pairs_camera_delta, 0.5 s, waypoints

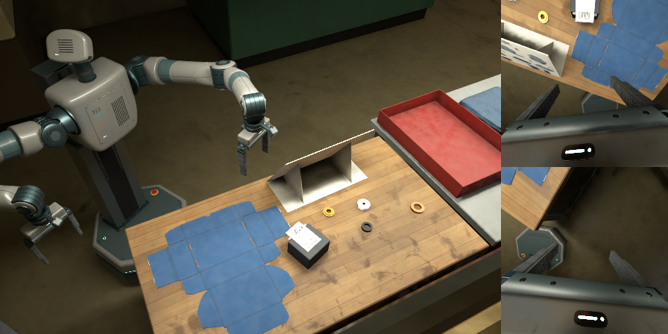R -651 271 1333, 3 67 74, -58 62 -54, 128. L 16 -24 1414, 3 67 74, -58 62 -54, 128. Base. Camera 1348, -3 -67 -74

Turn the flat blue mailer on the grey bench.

R: position x=+1 y=+0 z=+0 rotation rx=+0.1 ry=+0.0 rz=+0.0 | L: position x=+1 y=+0 z=+0 rotation rx=+0.1 ry=-0.1 rz=+0.0 | base forward=-3 left=-96 turn_left=+2.0
